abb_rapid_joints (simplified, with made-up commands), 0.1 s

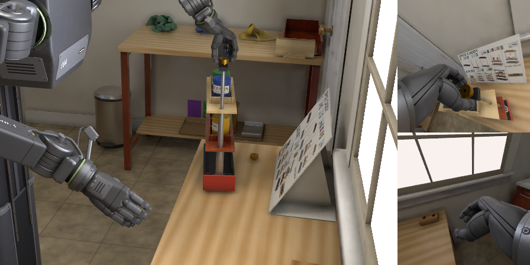R joints 75 102 -124 136 -25 -34 161, 371 -330 303, 46 54 -71, 77 -64 0, 24, tips 13 21 104, 18 58 106, 3 58 105, -11 58 103, -23 60 91. L joints 133 63 -140 131 60 -79 107, 454 309 423, 0 0 -100, -77 -63 0, 37, tips 13 -14 104, 18 -64 106, 3 -64 105, -11 -64 102, -23 -66 92. Torso joints 923. Base. Camera 633 -1278 889, -14 91 -40, 99 16 2
T_ROB_R: MoveAbsJ [75.2,101.6,-124.1,135.7,-24.8,-34.4,160.7], v10, fine, tool0;
T_ROB_R: g_MoveTo 23.9;
T_ROB_R: Set_thumb [12.7,21.2,104.4];
T_ROB_R: Set_index [17.8,57.6,105.6];
T_ROB_R: Set_middle [3.0,57.7,105.1];
T_ROB_R: Set_ring [-10.8,57.9,102.5];
T_ROB_R: Set_little [-23.0,59.6,91.5];
T_ROB_L: MoveAbsJ [133.3,63.3,-140.5,130.7,59.7,-78.8,107.5], v10, fine, tool0;
T_ROB_L: g_MoveTo 37.1;
T_ROB_L: Set_thumb [12.8,-14.4,104.5];
T_ROB_L: Set_index [17.9,-64.3,105.9];
T_ROB_L: Set_middle [3.1,-64.0,105.4];
T_ROB_L: Set_ring [-10.5,-64.3,102.2];
T_ROB_L: Set_little [-23.0,-65.7,91.6];
Set_torso [923.2];
Set_base [0.0,0.0,0.0];

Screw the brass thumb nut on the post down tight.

T_ROB_L: MoveAbsJ [133.2,63.2,-140.5,130.6,59.7,-78.7,107.5], v10, fine, tool0;
T_ROB_L: g_MoveTo 34.8;
T_ROB_L: Set_thumb [12.7,-17.0,104.5];
T_ROB_L: Set_index [17.9,-61.3,105.9];
T_ROB_L: Set_middle [3.1,-61.5,105.4];
T_ROB_L: Set_ring [-10.5,-61.9,102.2];
T_ROB_L: Set_little [-23.1,-63.3,91.6];
